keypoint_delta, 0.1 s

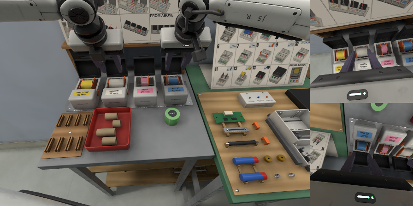R 76 305 452, -3 89 45, -100 0 -7, 48. L -155 305 436, -3 89 45, 100 0 7, 47. Base. Head 12 49. Camera 427, 0 75 66, 100 0 0

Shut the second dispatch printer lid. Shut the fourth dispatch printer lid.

R499500507500492513500493513 L499500507500492513500493513 B500500500
